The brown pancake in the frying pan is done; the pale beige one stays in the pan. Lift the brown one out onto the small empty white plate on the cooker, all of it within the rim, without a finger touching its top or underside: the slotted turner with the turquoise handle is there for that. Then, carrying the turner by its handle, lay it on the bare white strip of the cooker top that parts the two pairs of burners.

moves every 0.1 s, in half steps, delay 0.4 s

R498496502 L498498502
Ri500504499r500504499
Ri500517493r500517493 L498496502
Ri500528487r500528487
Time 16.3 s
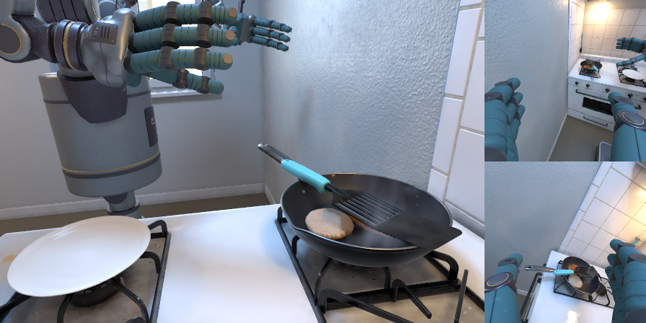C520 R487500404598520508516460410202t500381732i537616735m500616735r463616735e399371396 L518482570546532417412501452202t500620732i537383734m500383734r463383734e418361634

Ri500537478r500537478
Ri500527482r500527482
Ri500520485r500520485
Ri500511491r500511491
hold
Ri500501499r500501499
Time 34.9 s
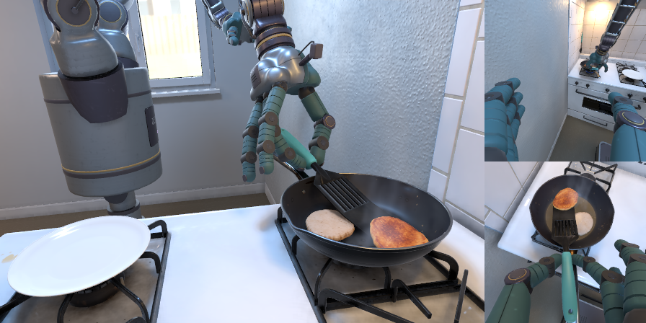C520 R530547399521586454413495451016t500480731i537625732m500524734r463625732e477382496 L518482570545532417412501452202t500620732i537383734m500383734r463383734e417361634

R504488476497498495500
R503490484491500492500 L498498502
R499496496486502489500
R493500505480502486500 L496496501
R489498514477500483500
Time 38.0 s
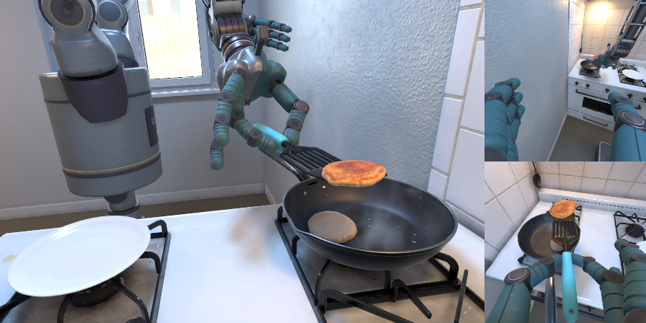C520 R512534393523561424405497469016t500480731i537625732m500524734r463625732e469372469 L518482570546532417412501452202t500620732i537383734m500383734r463383734e417361634

R431498501500534500500
R431498499498534500500
R431498499500534500500
R431502501500534500500
R427512500500536500500
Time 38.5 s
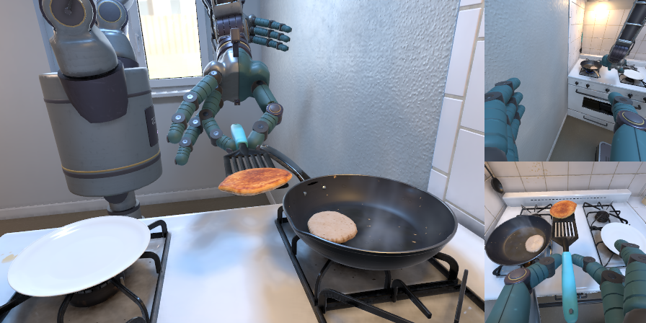C520 R496534393502561421400498496016t500480731i537625732m500524734r463625732e470372471 L518482570546532417412501452202t500620732i537383734m500383734r463383734e417361634

R425524500500536500500
R423538500500534500500
R421546497500532500500
R429546497502528498500
R443540497507524497500
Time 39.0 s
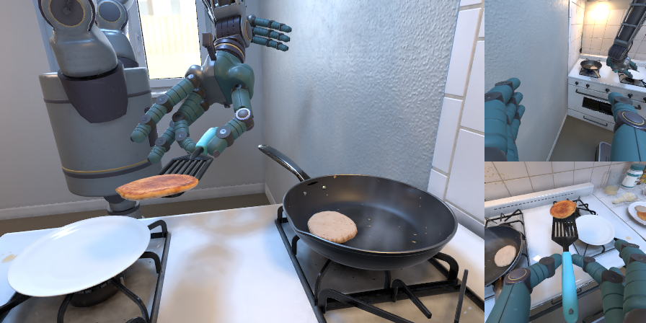C520 R477535394479561423403499526016t500480731i537625732m500524734r463625732e471373469 L518482570546532417412501452202t500620732i537383734m500383734r463383734e417361634

R464530497513514496500
R481520494518506493500
R489504492522502490500
R492492490525500488500
R490476486527500487500
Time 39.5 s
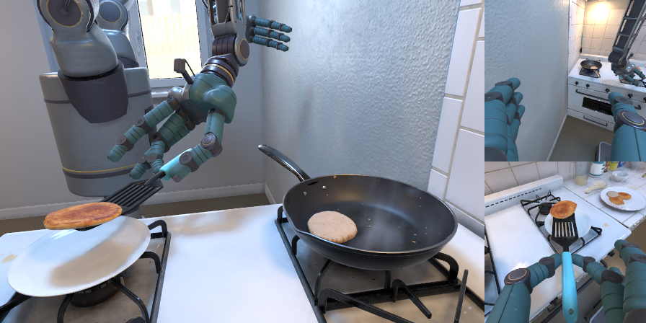C520 R460547394462563432413500549016t500480731i537625732m500524734r463625732e478382465 L518482570546532417412501452202t500620732i537383734m500383734r463383734e417361634

R487462481529500485500
R486452475529500485500e379424430
R484450475529502485500e374434435
R488450479529502485500e373446439
R489450482527500487500
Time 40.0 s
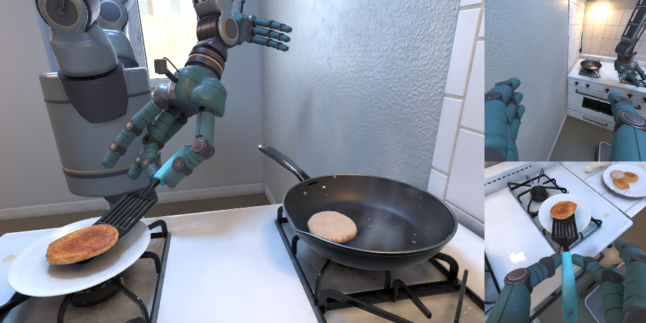C520 R458547392468578446413498549016t500480731i537625732m500524734r463625732e466372451 L518482570545532417412501452202t500620732i537383734m500383734r463383734e417361634

R496456491520500490500
R501464504516500491500
R509474518513500494500
R511480527509500496500 L497498504
R516486536
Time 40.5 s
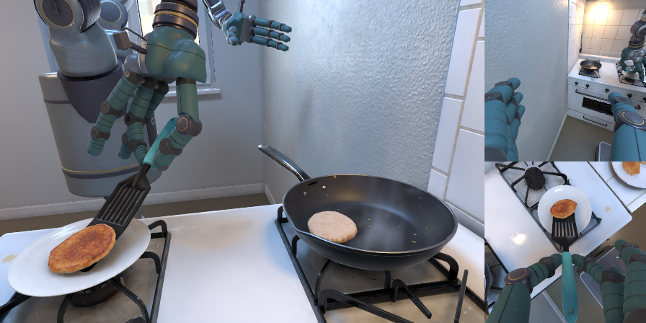C520 R455535388480593470413497549016t500480731i537625732m500524734r463625732e427354433 L518482570545531417412501453202t500620732i537383734m500383734r463383734e418361634

R516488542502500498500
R520488547 L498496502
R522484547
R521478549497502504500
R521470549493502505500
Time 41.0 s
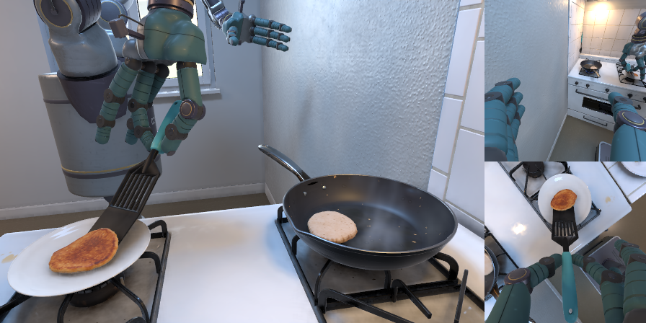C520 R459531394484596477413497548016t500480731i537625732m500524734r463625732e419351432 L518482570545532417412501452202t500620732i537383734m500383734r463383734e418361634

R523464549489500506500
R520462545486500508500
R514468533488500508500
R508478522491500506500
R502488509
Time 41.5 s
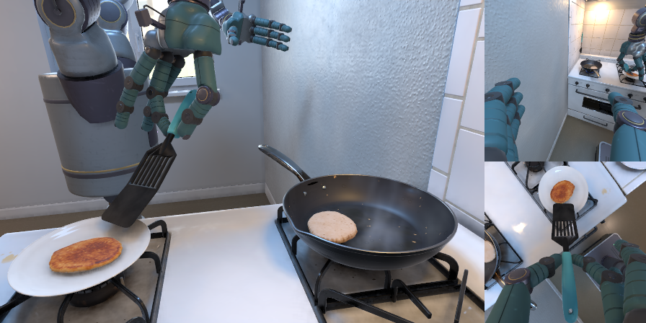C520 R464526406482595474413497549016t500480731i537625732m500524734r463625732e419350435 L518482570546532417412501452202t500620732i537383734m500383734r463383734e417361634

hold
hold
hold
L498498500
R498496502
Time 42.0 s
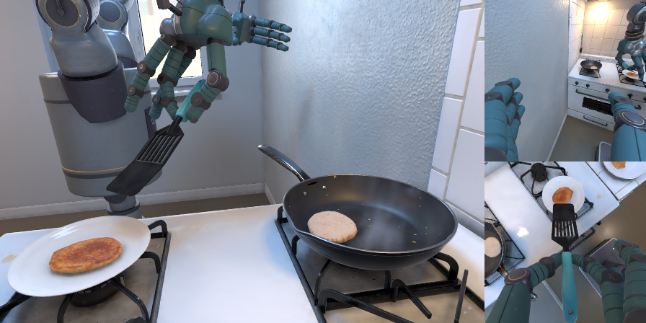C520 R468520412478591466413497549016t500480731i537625732m500524734r463625732e422349440 L518482570546532417412501452202t500620732i537383734m500383734r463383734e417361634

hold
R497498504
hold
hold
hold
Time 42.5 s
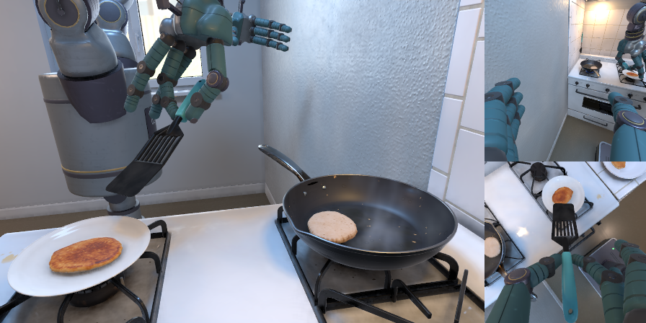C520 R468520412478592466413497549016t500480731i537625732m500524734r463625732e422349440 L518482570546532417412501452202t500620732i537383734m500383734r463383734e417361634

Ri500498500m500467485r500500499
Ri500485506r500486506
Rr500485506
Ri500485505r500485505
Ri500485505r500485505
Ri500485504r500485504
Ri500485504r500485504
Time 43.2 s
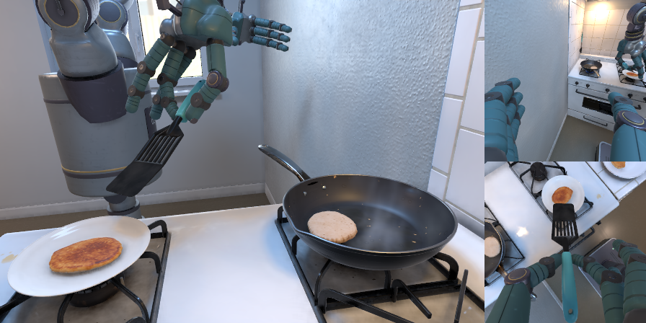C520 R468520412478592466413497549016t500480731i537618734m500524734r463618735e422349440 L518482570546532417412501452202t500620732i537383734m500383734r463383734e418361634

Ri500485503r500485503
Ri500485503r500485503
Ri500485502r500485502
Ri500485502r500485502
Ri500485501r500485501
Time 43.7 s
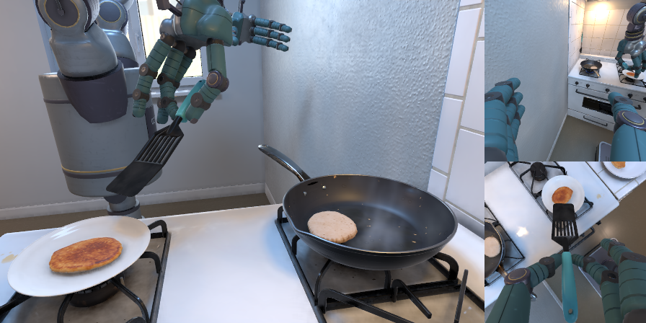C520 R468520412478592466413497549016t500480731i537595741m500524734r463595742e422349440 L518482570546532417412501452202t500620732i537383734m500383734r463383734e418361634

Ri500506497r500506497
Ri500489500r500490500
Ri500485500r500486500
Ri500485500r500485501
Ri500488500r500488500
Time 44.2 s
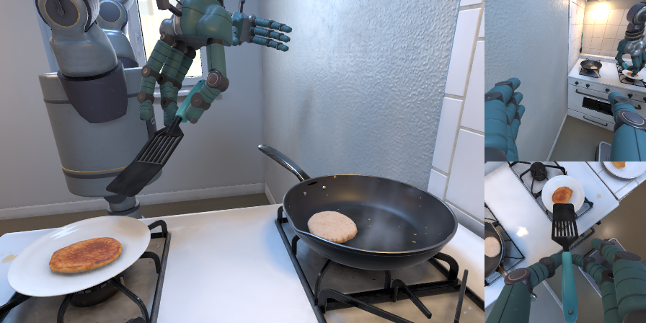C520 R468520412478592466413497549016t500480731i537572744m500524734r463573745e422349440 L518482570546532417412501452202t500620732i537383734m500383734r463383734e418361634

Ri500492499r500492499
Ri500492499r500493499
Rr500495499
hold
hold
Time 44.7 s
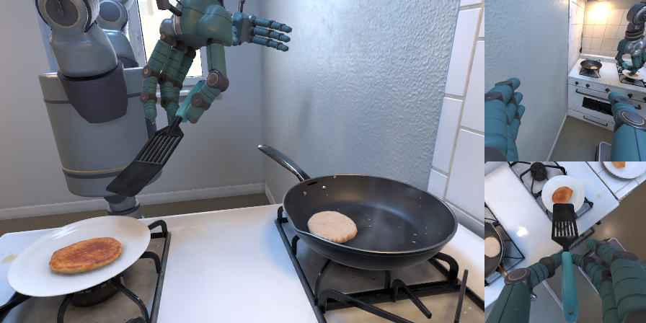C520 R468520412478592466413497549016t500480731i537559743m500524734r463560744e422349440 L518482570546532417412501452202t500620732i537383734m500383734r463383734e418361634

R505502485498494500500
R512508468496484499500
R518518446496474499500
R523522431494468499500
R527526422492464499500
R529524420492462499500
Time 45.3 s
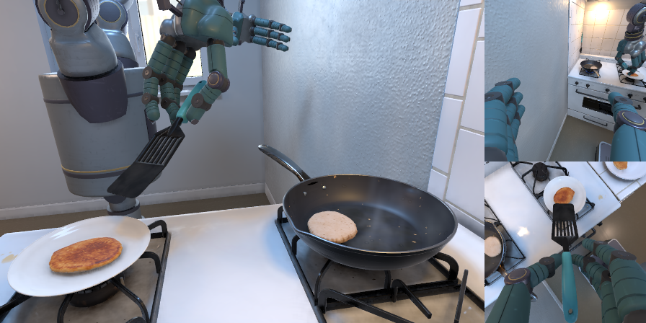C520 R468521410479591465412497547016t500480731i537553742m500524734r463554743e423349440 L518482570546532417412501452202t500620732i537383734m500383734r463383734e418361634

R529524422490462498500
R527522422491462496500
R527524424491462496500
R527522422493462497500
R527524422493462497500
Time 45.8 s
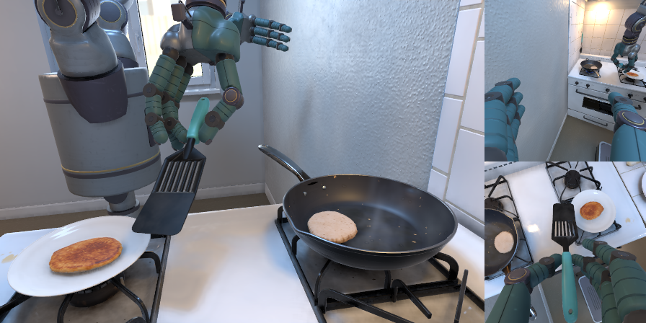C520 R476528391490589456402498519016t500480731i537553742m500524734r463554743e430353438 L518482570546532417412501452202t500620732i537383734m500383734r463383734e417361634

R527524422493464497500
R521530433494470499500
R519536445500476500500
R513548466508486501500
R506556481514494503500
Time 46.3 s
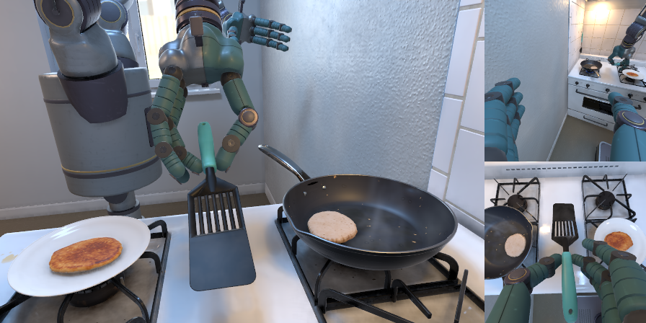C520 R484536371506587451401499486016t500480731i537553742m500524734r463554743e437358434 L518482570546532417412501452202t500620732i537383734m500383734r463383734e417361634

R501554496516498503500e555542498
R497546504515500505500e572540528
R497540507513500507500
R498532510511500506500
R499520506507500505500e617570612
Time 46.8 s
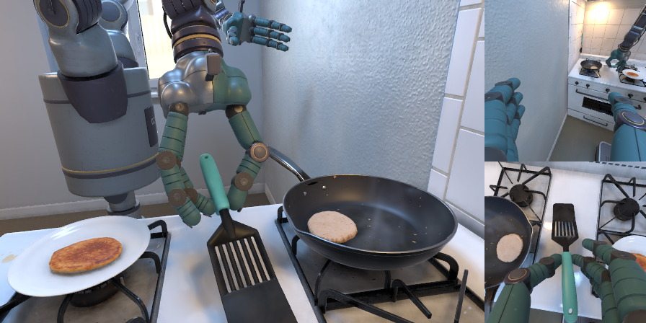C520 R489550360511590458404499472016t500480731i537552742m500524734r463554743e447367428 L518482570546532417412501452202t500620732i537383734m500383734r463383734e417361634

R504510503505500505500e594564593
R502512502505500507500e568556560
R497522504510500510500e561564542
R495536505518500514500e567586535 L496496499
R497540506524500515500e567598523
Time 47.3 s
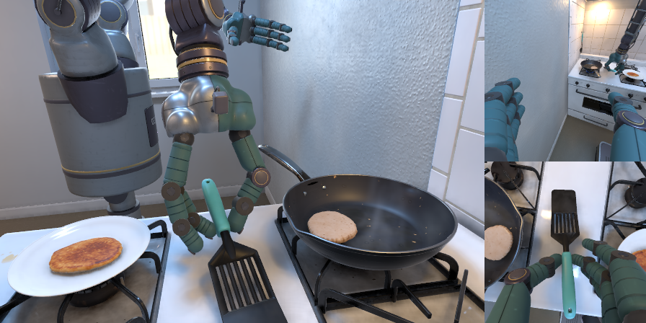C520 R488559361507595468404498472016t500480731i537553742m500524734r463554743e470380443 L519483570546532417412501452202t500620732i537383734m500383734r463383734e417361634

R497538504525502517500e557598503
R498526500524502515500e539580487 L498496502
R496516499520502512500
R496508501513500507500i500496498r500496498
R497504504506500501500
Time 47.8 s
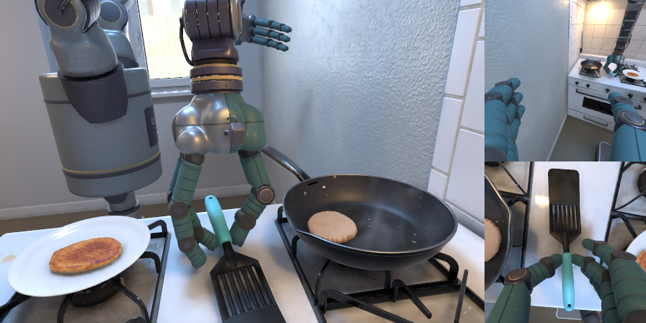C520 R488567363497598482404492472015t500480730i537553742m500524734r463554743e486397454 L518482570546532417412501452202t500620732i537383734m500383734r463383734e417361634

R498500502i500496498 L498498502
Ri500495498
Ri500495498
Rt500490499i500506498m500506499r500506498
Rt500492497i500506498
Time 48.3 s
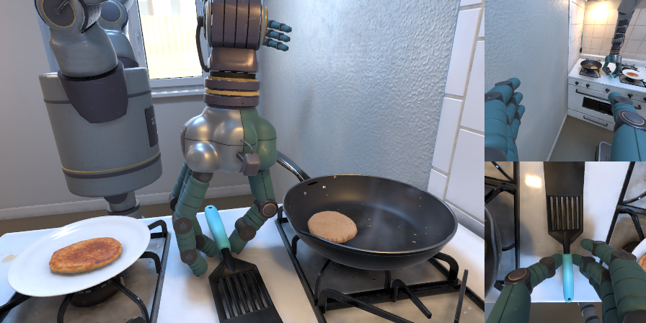C520 R488570363489599495405488472015t500481730i537549741m500524734r463550741e492410451 L518482570546532417412501452202t500620732i537383734m500383734r463383734e417361634

Ri500505498r500506498
Rt500491497i500500498m500507499r500501498
Rt500485502i500498498m500510501r500498498
Rt500486504i500497498m500511502r500496498
Rr500495498
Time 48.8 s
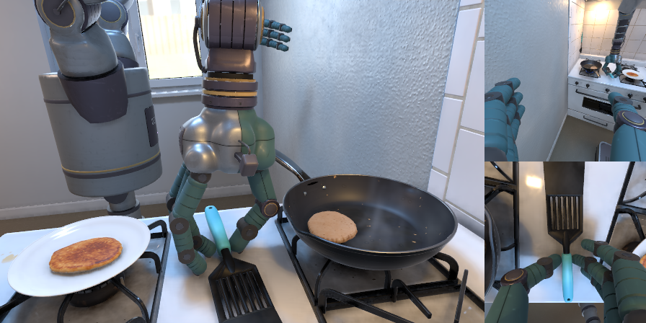C520 R488571363489599495405488472024t500476728i537550738m500528733r463554739e491410450 L518482570545532417412501452202t500620732i537383734m500383734r463383734e417361634

Rt500490505r500495498
Rt500490505r500496498
Rt500490505r500497499
Rt500488505
Rt500488504
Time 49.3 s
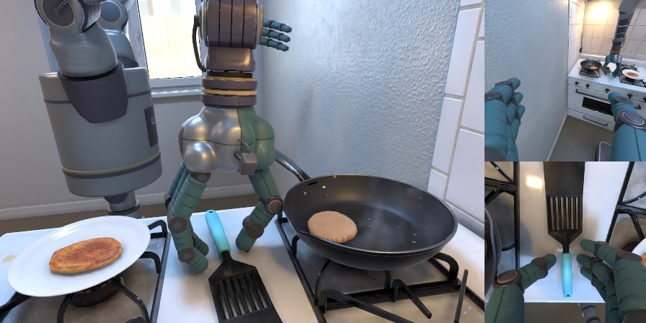C520 R488570363490599495405489472049t500463729i537547735m500540734r463550736e491409450 L518482570545532417412501452202t500620732i537383734m500383734r463383734e417361634

Rt500487503
R501498504t500488501
R501482504t500489500
R500458502t500495498
R498428502t500505497
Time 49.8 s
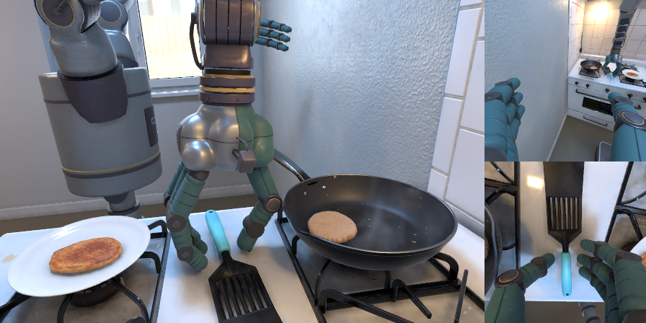C520 R488569363491599495405490471053t500460733i537547735m500541735r463547735e491409450 L518482570545532417412501452202t500620732i537383734m500383734r463383734e417361634

R496408501t500509498
R497406506498500500500t500507500
R495410507491500496500e478446549
R494416511483500491500e469432565
R493418517476498485500e456420573
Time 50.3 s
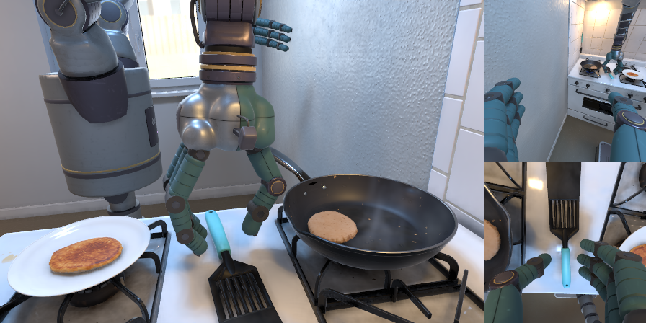C520 R488560363490599495405489471060t500453731i537547735m500541735r463547735e489403453 L519482570545532417412501452202t500620732i537383734m500383734r463383734e417361634

R490420520470498484500e443414577
R490420520468498484500e433412573
R492422519469500482500e425416563
R491432517474500485500m500501500e426428545
R491448513480500490500
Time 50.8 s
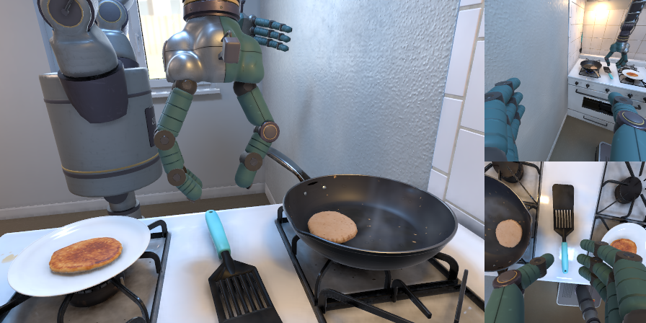C520 R488538365499598481404494472054t500458732i537547735m500541735r463547735e480384465 L519482570545532417412501452202t500620732i537383734m500383734r463383734e417361634

R495468505487500493500
R498486502
hold
hold
hold
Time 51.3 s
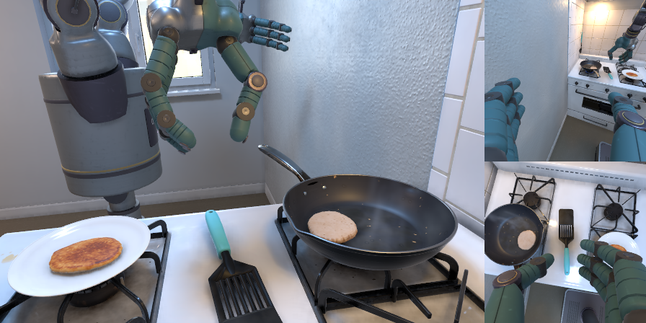C520 R486521368512590459404500471055t500458732i537547735m500541735r463547735e458361476 L518482570545531417412501453202t500620732i537383734m500383734r463383734e418361634

hold
hold
hold
hold
hold
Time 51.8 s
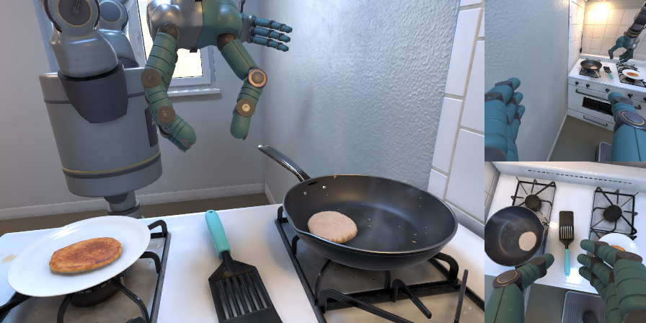C520 R486521368513590458404500471055t500458732i537547735m500541735r463547735e456360477 L518483570546532417412501452202t500620732i537383734m500383734r463383734e417361634

hold
hold
hold
hold
hold
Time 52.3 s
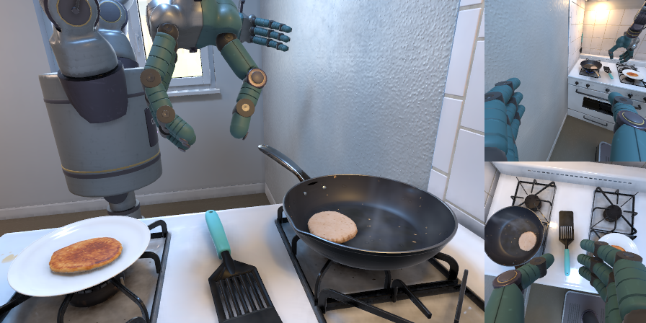C520 R486521368513590458404500471055t500458732i537547735m500541735r463547735e456360477 L518482570546532417412501452202t500620732i537383734m500383734r463383734e417361634

hold
hold
hold
hold
hold
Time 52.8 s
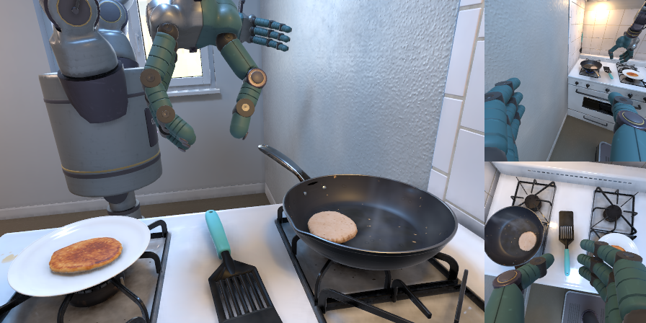C520 R486521368513590458404500471055t500459732i537547735m500541735r463547735e456360477 L518482570546532417412501452202t500620732i537383734m500383734r463383734e417361634

done
